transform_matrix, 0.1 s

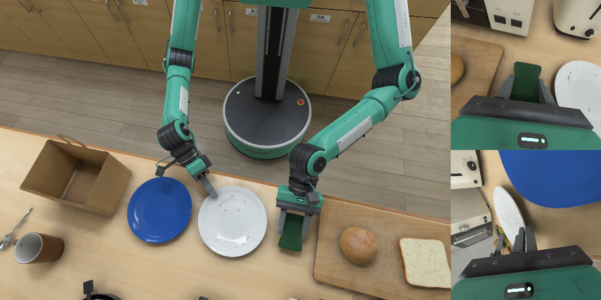R 779 -54 23, 51 61 -60, -38 -47 -80, 4. L 835 188 32, 77 2 -63, 3 -100 0, 49. Camera 949 99 771, -38 -18 -91, -25 96 -9
right matrix: 0.771 -0.381 0.510 0.779 -0.637 -0.470 0.611 -0.054 0.007 -0.796 -0.605 0.023; gripper: 0.004
left matrix: 0.632 0.028 0.775 0.835 0.021 -1.000 0.019 0.188 0.775 0.004 -0.632 0.032; gripper: 0.049

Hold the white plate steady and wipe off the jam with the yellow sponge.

right matrix: 0.771 -0.386 0.506 0.779 -0.637 -0.476 0.606 -0.054 0.007 -0.790 -0.613 0.022; gripper: 0.000
left matrix: 0.632 0.027 0.775 0.834 0.020 -1.000 0.019 0.188 0.775 0.003 -0.632 0.027; gripper: 0.048
